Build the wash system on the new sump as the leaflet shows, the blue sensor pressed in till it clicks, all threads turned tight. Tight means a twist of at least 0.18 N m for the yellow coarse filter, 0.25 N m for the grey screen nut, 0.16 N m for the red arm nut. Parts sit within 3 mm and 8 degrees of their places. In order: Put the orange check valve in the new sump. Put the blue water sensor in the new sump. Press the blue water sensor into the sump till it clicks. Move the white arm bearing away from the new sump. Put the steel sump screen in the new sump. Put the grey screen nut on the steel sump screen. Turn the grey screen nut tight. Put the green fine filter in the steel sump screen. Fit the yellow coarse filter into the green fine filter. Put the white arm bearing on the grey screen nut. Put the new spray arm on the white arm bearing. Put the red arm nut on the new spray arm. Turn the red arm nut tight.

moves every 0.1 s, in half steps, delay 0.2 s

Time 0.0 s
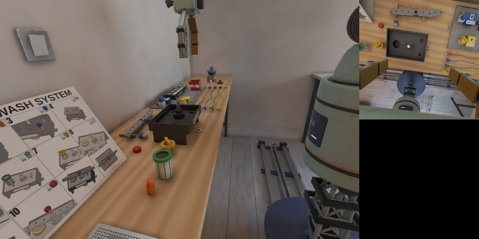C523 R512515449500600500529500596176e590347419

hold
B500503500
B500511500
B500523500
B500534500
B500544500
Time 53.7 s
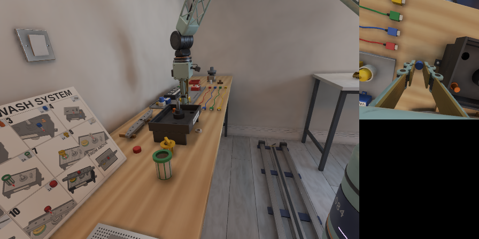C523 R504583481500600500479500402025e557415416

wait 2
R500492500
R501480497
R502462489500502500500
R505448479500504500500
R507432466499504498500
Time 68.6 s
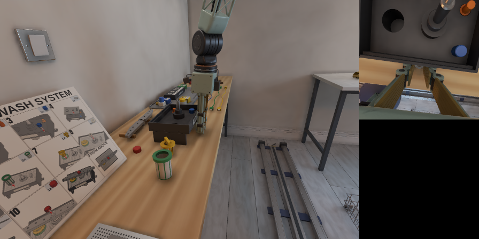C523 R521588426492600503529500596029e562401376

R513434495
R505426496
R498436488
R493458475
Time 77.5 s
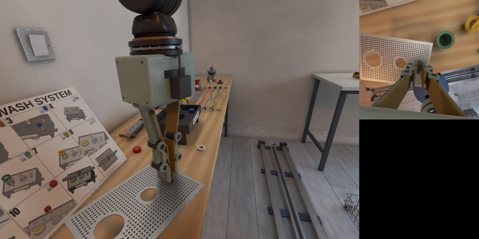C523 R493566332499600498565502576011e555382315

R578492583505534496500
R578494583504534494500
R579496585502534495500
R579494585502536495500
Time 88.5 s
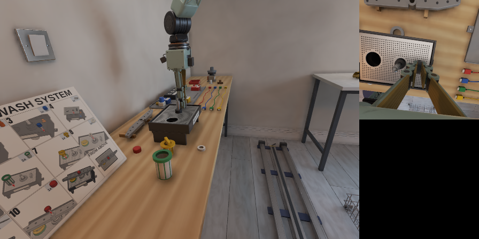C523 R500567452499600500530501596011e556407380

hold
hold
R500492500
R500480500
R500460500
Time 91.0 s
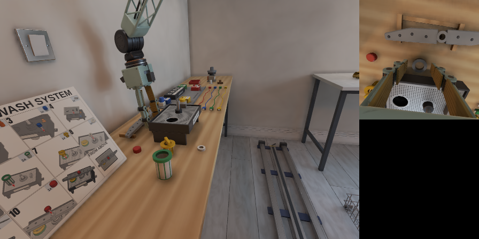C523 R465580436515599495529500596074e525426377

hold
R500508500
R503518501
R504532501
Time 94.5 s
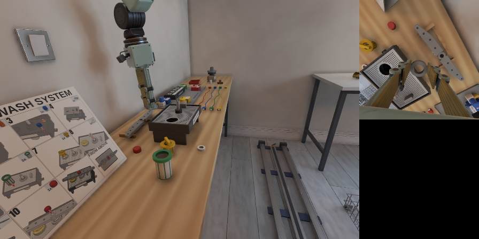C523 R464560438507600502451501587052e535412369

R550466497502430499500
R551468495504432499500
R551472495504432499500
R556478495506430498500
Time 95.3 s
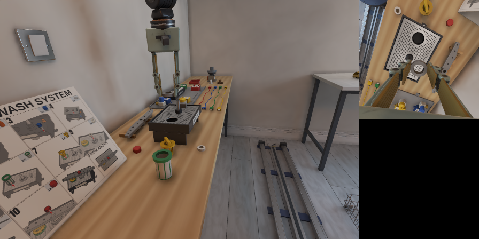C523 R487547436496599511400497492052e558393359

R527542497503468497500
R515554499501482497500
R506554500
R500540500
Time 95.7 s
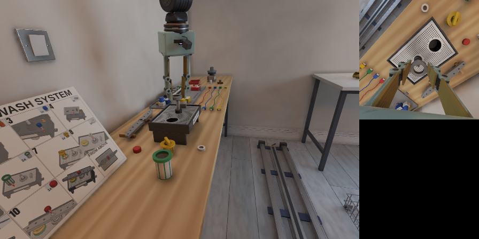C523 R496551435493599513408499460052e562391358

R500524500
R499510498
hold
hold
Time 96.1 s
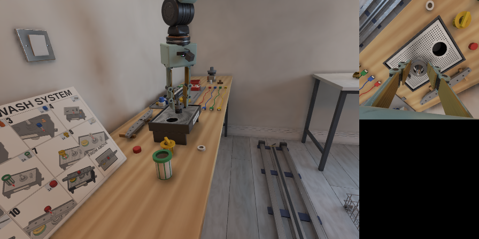C523 R497561436494599513411500455052e559395362

hold
hold
R503504501
R503508501502500499500
R501512502
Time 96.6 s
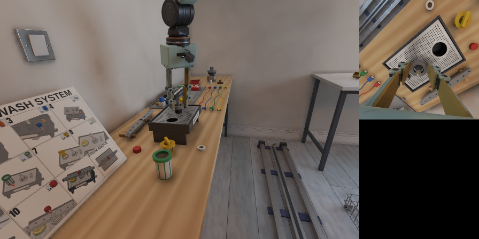C523 R497562435494599513411500455052e559395362

R500510500
R500510500
R500508500
R500510500
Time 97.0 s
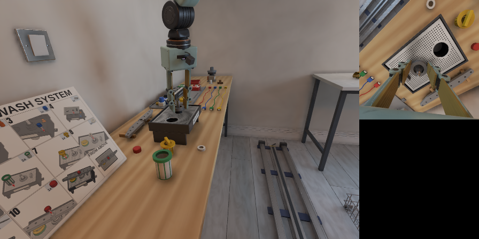C523 R497564436494599514411501455052e558395363

R500510500
hold
R500500500
R501500502
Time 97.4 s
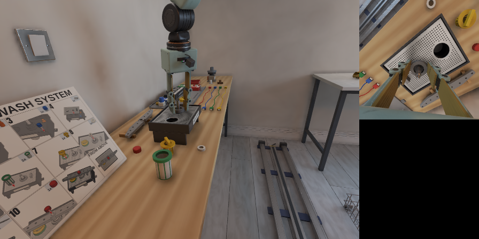C523 R497566435494599514411501455052e557396364

hold
hold
hold
hold
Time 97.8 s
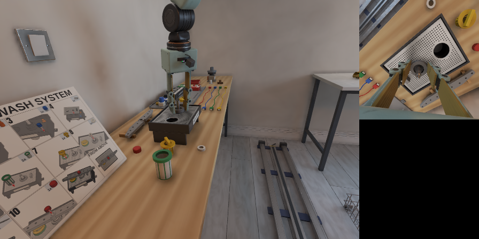C523 R497566435494599514411500455052e557396364

R501500502500500500511
hold
hold
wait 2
R499500503497500499500
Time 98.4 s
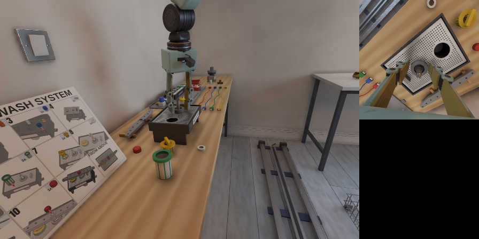C523 R497566436494599514411500455063e557396364

R498500505492500496500
R496500508485500495500
R495500510482500491500
R495498510485500493500
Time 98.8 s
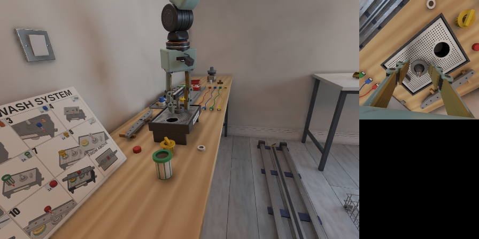C523 R497566436495599510411500455063e557397365

R496500506490500495500
hold
R500500500498500501500
hold
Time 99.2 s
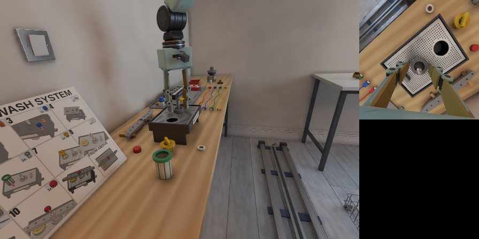C523 R496565438500600500411500455063e554402371

hold
R500500500500500500485
hold
hold
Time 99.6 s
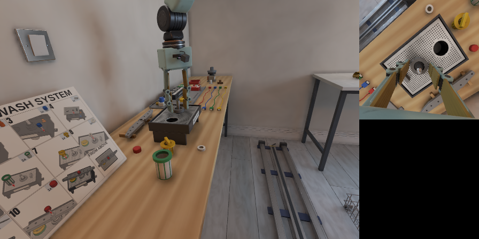C523 R496565438500600500411500455063e554402372

hold
hold
hold
R501500502500534500500
R501502502500568500500
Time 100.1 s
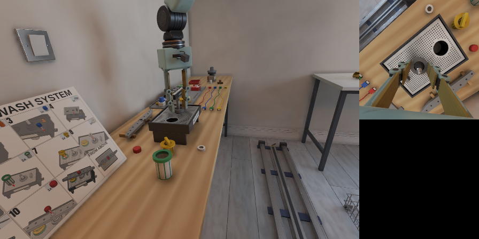C523 R496565438500600500411500455052e554402372

R501502502500580500500
R501502502500582500500
R501502502500582500500
R501502502500580500500
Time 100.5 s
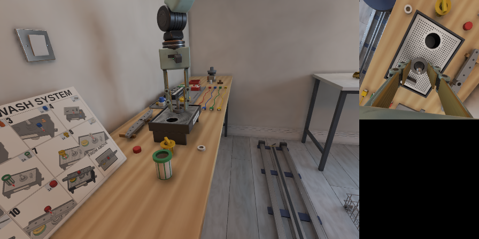C523 R496565438500600500400500494052e554402372

R501502502500580500500
R501502502500582500500
R501502502500582500500
R501502502500580500500
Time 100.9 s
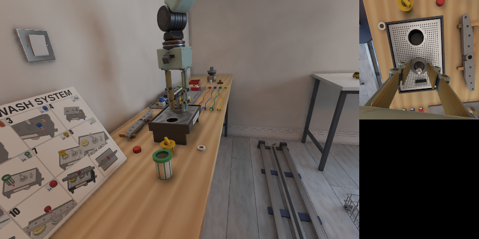C523 R496565438500600500419500559052e554402372

R501502502500580500500
R501502502500582500500
R501502502500582500500
R501502502500580500500
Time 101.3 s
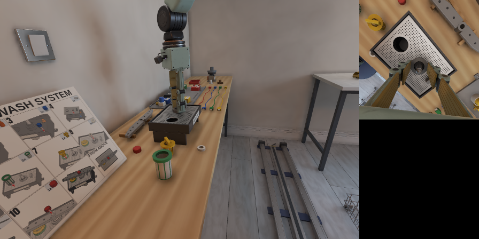C523 R496565438500600500467500595052e554402371

R501502502500580500500
R501502502500580500500
R501502502500582500500
R501502502500582500500
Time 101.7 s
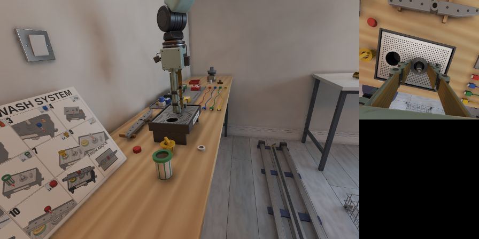C523 R496565438500600500528500596052e554402371

R501502502500582500500
R501502502500580500500
R501502502500580500500
R501502502500582500500
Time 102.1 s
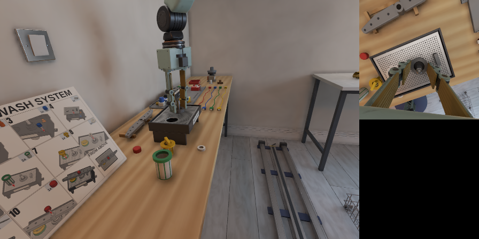C523 R496565438500600500578500563052e554402371

R501502502500582500500
R501502502500582500500
R501502502500580500500
R501502502500580500500
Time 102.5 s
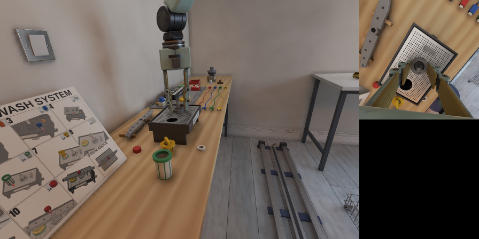C523 R496566438500600500600500506052e554402371

R501502502500582500500
R501502502500582500500
R501502502500580500500
R501502502500580500500
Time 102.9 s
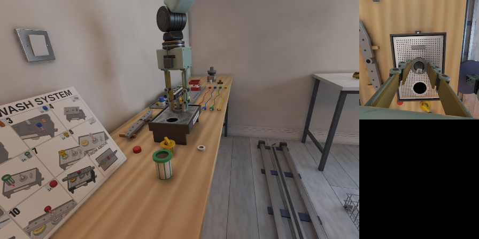C523 R496566438500600500589500455052e554402372

R501502502500582500500
R501502502500582500500
R501502502500582500500
R501502502500580500500
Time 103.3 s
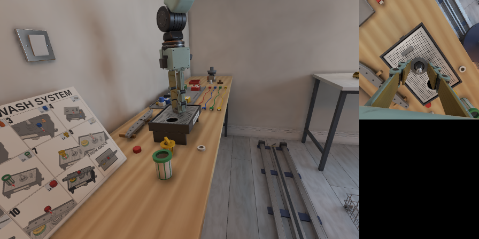C523 R496566438500600500540500408052e554402372

R503502501500580500500
R503502501500582500500
R501502502500582500500
R501500502500570500510
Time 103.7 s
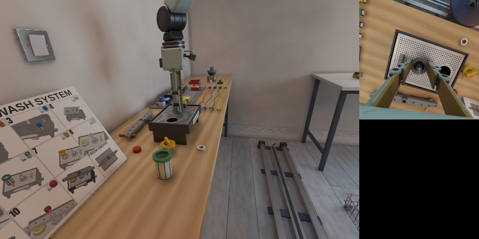C523 R496566438500600500480500402052e554402372

R501500502500540500507
hold
hold
R500500500500490500500
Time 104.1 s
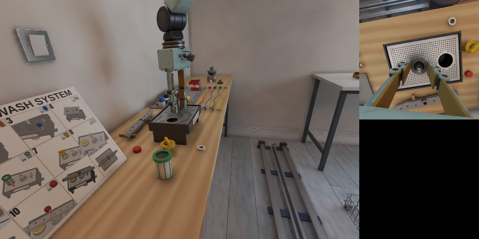C523 R496566438500600500442500418057e554402372

R500498500500460500500
R500496500500432500500
R500496500500420500500
R500498500500418500500
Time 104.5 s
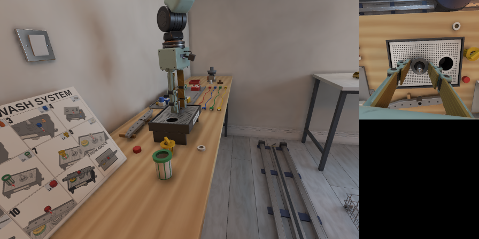C523 R496566438500600500454500411059e554402372

R500500500500420500500
R500500500500420500500
R500500500500420500500
R500500500500420500500
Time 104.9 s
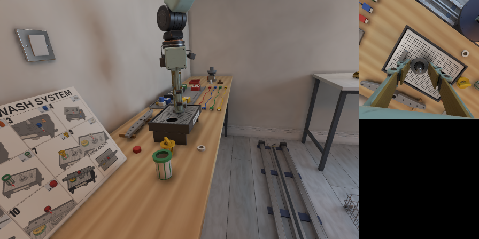C523 R496565438500600500513500401059e554402372

R500500500500420500500
R500500500500420500500
R500500500500420500500
R500500500500420500500
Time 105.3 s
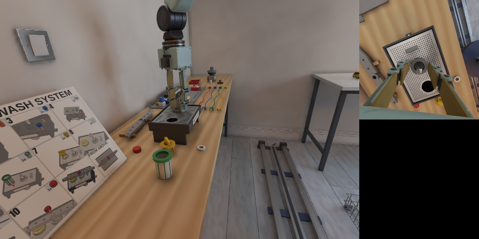C523 R496565438500600500573500432059e554402371

R500500500500420500500
R500500500500420500500
R500500500500420500500
R500500500500420500500
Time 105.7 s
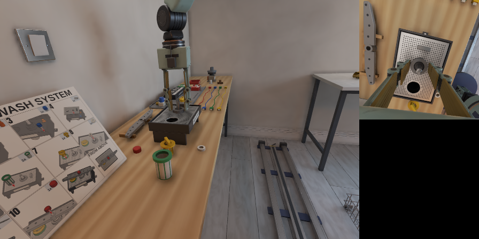C523 R496565438500600500599500487059e554402371

R500500500500420500500
R500500500500420500500
R500500500500420500500
R500500500500420500500
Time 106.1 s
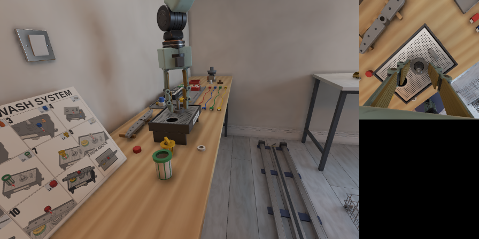C523 R496565438500600500589500546059e554402371

R500500500500420500500
R500500500500422500500
R500500500500420500500
R500500500500420500500
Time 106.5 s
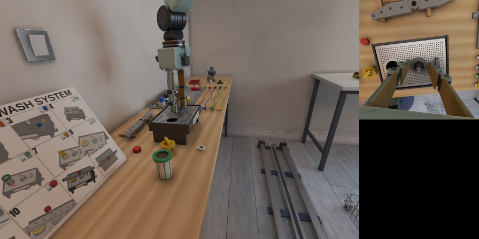C523 R496565438500600500546500589059e554402371

R500500500500420500500
R500500500500420500500
R500500500500420500500
R500500500500420500500
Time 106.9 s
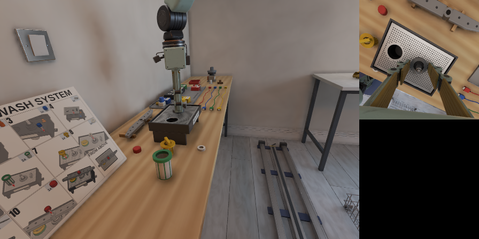C523 R496565438500600500486500599059e554402372

R500500500500420500500
R500500500500420500500
R500500500500420500500
R500500500500422500500
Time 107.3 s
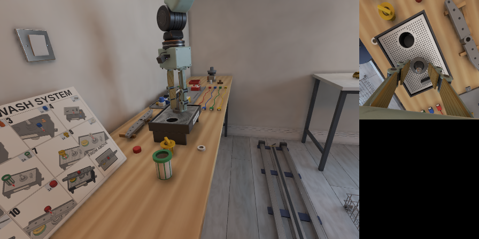C523 R496565438500600500432500573059e554402372

R500500500500420500500
R500500500500420500500
R500500500501420502500
R500502500501420502500
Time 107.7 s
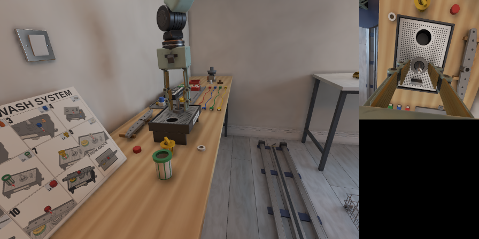C523 R496565438500600500404500528059e554402372

R502500499500420500500
R500502500500438500489
R500500500500472500500
hold
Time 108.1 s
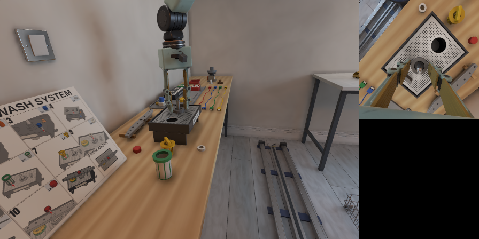C523 R496565438500600500405500468059e554402371

hold
hold
hold
R502500499500534500500
R502502499500568500500
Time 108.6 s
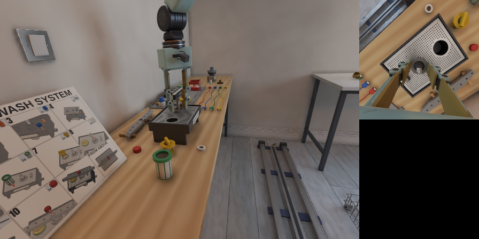C523 R496565438500600500410500456052e554402372

R502502499499580498500
R500502500499580498500
R500502500500582500500
R500502500500582500500
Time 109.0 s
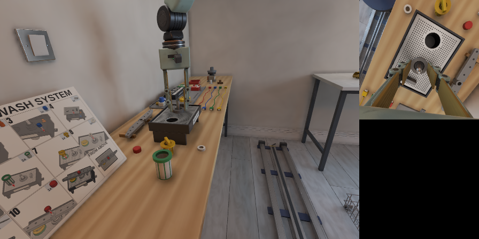C523 R496565438500600500400500494052e554402371

R501502502500580500500
R501502502500580500500
R500502500500580500500
R500502500500580500500
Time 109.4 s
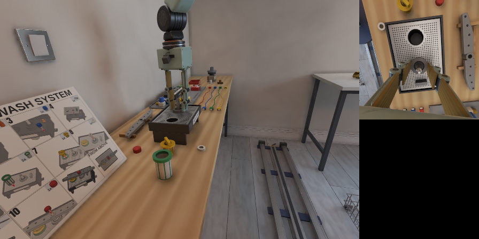C523 R496565438500600500420500559052e554402372

R500502500500580500500
R501502502500582500500
R501502502500580500500
R501502502500580500500
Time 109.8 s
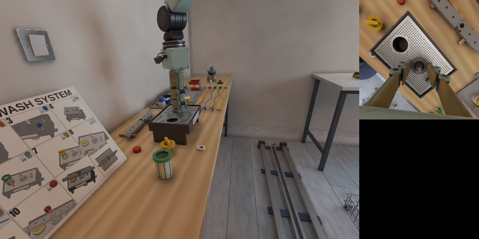C523 R496565438500600500461500592052e554402371

R501502502500580500500
R501502502500580500500
R501502502500580500500
R501502502500580500500
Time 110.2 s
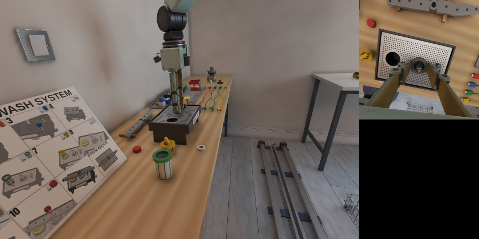C523 R496565438500600500529500596052e554402371

R501502502500580500500
R501502502500580500500
R501502502500580500500
R501502502500580500500
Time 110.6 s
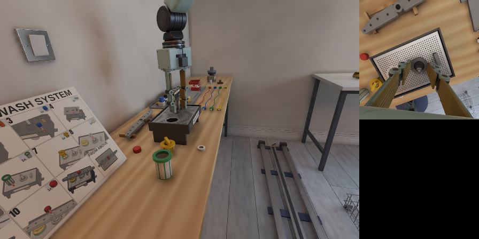C523 R496565438500600500579500562052e554402371

R501502502500580500500
R501502504500580500500
R501502504500580500500
R501502504500582500500
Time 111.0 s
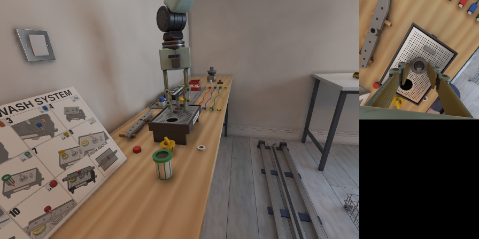C523 R496566438500600500599500513052e554402371

R501502502500582500500
R501502502500580500500
R501502504500578500500
R503502503502580499500
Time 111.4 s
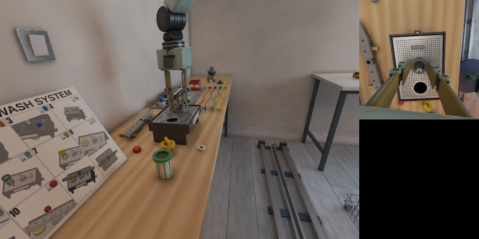C523 R496566438500600500584500446052e554402372

R503502503502580499500
R503502501500580500500
R503502501500580500500
R503502501502580499500
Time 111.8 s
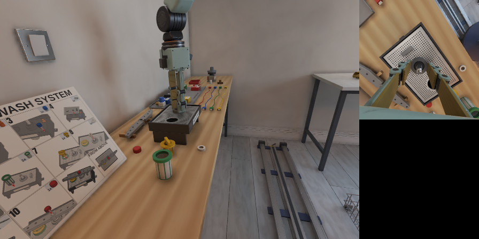C523 R496566438500600500545500411052e554402372

R503502501502580499500
R503502501500580500500
R503502501500580500500
R503500501500568500510
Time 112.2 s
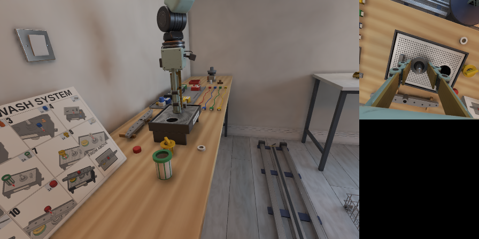C523 R496566438500600500479500402052e554402372

R503500501500536500507
hold
hold
R500500500500488500500
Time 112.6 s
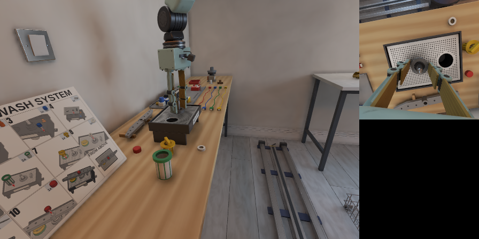C523 R496566438500600500442500418059e554402372

R500498500500456500500
R500496500500430500500
R500496500502420499500
R500498500502418499500
